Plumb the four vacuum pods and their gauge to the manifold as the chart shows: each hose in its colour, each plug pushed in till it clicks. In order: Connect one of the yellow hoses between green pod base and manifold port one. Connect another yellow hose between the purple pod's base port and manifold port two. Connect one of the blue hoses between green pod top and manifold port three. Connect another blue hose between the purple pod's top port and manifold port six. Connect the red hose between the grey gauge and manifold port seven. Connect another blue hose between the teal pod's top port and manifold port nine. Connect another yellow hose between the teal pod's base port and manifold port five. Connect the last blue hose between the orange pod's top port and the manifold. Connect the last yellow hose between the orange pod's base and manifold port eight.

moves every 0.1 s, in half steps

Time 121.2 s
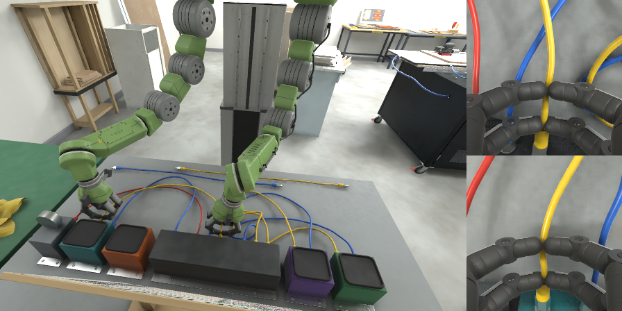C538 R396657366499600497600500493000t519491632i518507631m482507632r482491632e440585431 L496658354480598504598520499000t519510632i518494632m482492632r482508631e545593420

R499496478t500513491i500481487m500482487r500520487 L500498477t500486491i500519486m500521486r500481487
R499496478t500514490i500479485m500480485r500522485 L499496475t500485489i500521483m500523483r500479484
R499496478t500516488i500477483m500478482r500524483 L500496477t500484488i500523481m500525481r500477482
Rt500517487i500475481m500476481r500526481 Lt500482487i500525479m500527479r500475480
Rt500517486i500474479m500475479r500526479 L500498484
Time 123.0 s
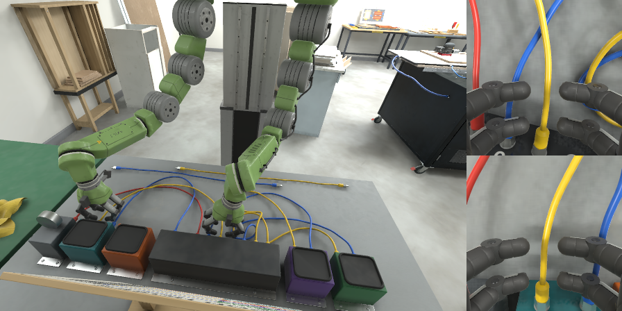C538 R396657365499600497600500493023t518480631i518520631m482519631r482477631e440585431 L496657353479598503598521499023t519520631i518480631m482479631r482520630e545593420

R505464529500508500500 L513466527500494500500m500502500
R510460552500520500500 L522460545501482497500
R513462574502534499500 L529464566501468495500
R513476587502548499500 L536476581500454493500
R513488590502556499500 L539490586500446493500
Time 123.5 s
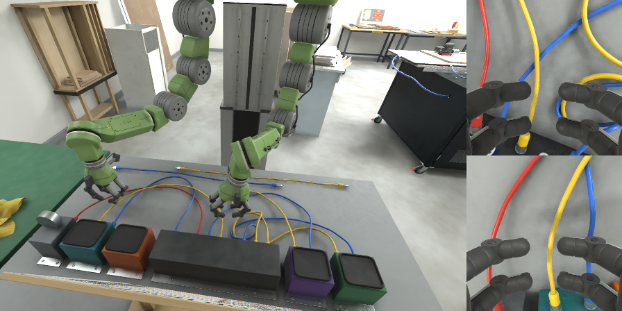C538 R398648380499600497595501470023t518480631i518519631m482519631r482481630e445590443 L501648366482598498596518521023t518519631i518481631m482481631r482519630e551600433

R514498591503560498500 L540498585502442492500
R515502589503562498500 L539502584504442491500
R515504589503562498500 L538504582507442492500
R515502589502562499500 L540504581507442492500
R513502590502562499500 L538502582507440492500
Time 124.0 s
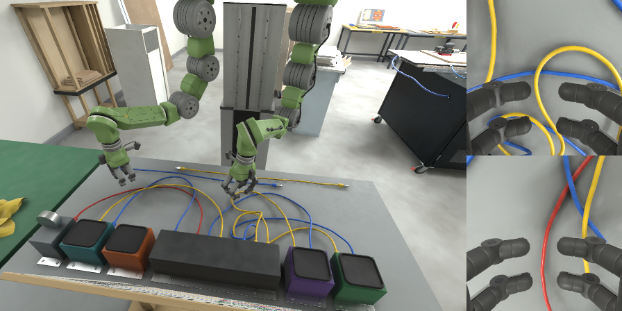C538 R401648403499600499566500425023t518481631i518519631m482519631r482481630e455596459 L511648388491599494574510567023t518519631i518481631m482481631r482519630e561605452

R514502591503560498500 L539502584506440494500
R513504590503560498500 L540506581506442494500
R512506585502558499500 L537508576508446493500
R511512579502556499500 L533512569509450495500
R511516570502550499500 L531516561507454496500
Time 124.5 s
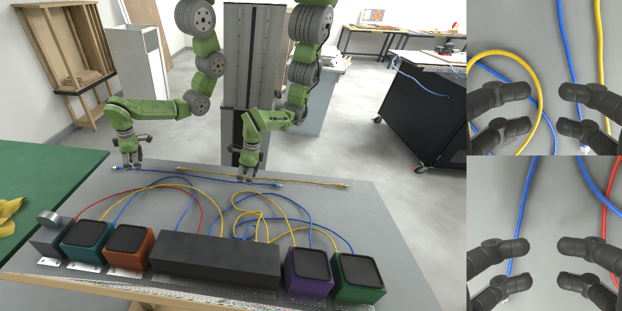C538 R403650425500600500518500402023t518481631i518519631m482519631r482481630e465599470 L521650408499600497532503595023t518519631i518481631m482481631r482519630e572605466

R508516553502538499500 L524516549506464499500
R507510535502526499500 L516512532504476500500
R504506519 L509506516
L503502505
R500500500500500500500 L500500500500500500500
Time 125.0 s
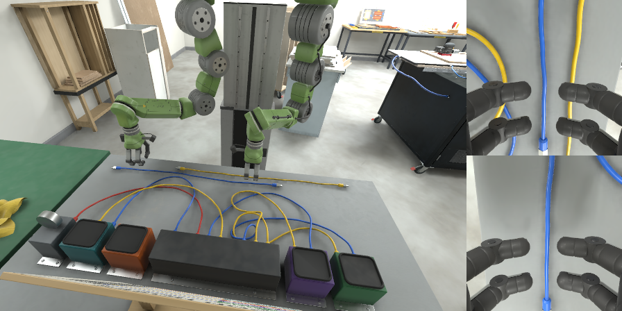C538 R404652434500600500498500400023t518481631i518519631m482519631r482481630e469599473 L524652416500600500513500599023t518519631i518481631m482481631r482519630e576604471

L500500500
hold
R498498501
R485504502 L510504501
R469510502 L521512500
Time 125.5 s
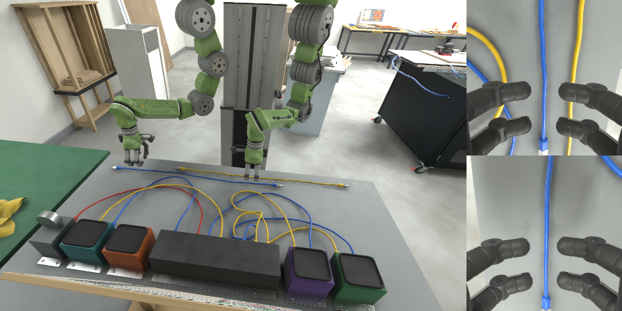C538 R402653433500600500498500400023t518481631i518519631m482519631r482481630e468599473 L525653416500600500513500599023t518519631i518481631m482481631r482519630e577604471

R446520503500502500500 L535520496
R426526504 L545528494500498500500
R419532503499502503500 L550532494
R423534503 L548534495
R446534503 L539536496
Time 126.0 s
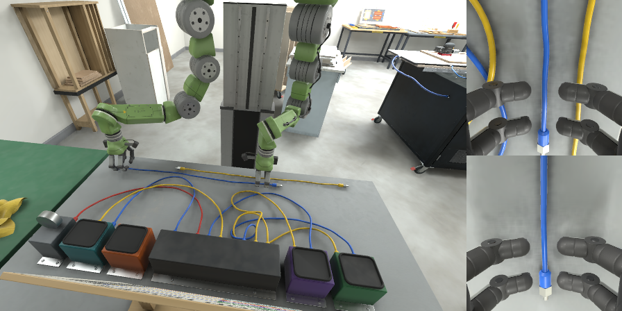C538 R385660434500600500496500400023t518481631i518519631m482519631r482481630e455600466 L536660414500600500512500599023t518519631i518481631m482481631r482519630e578603478

R467532503t500502500i500497500m500497500r500503500 L527534498t500498500i500503500m500503500r500498500
R488524503t500505500i500495500m500495500r500505500 L514524501t500495500i500505500m500505500r500495500
R497512502i500495500m500495500 L507514500i500505500m500505500
Rt500504500i500495500m500495500r500505500 L503506501t500496500i500505500m500505500r500495500
Rt500503500i500495500m500495500r500505500 Lt500497500i500505500m500505500r500495500
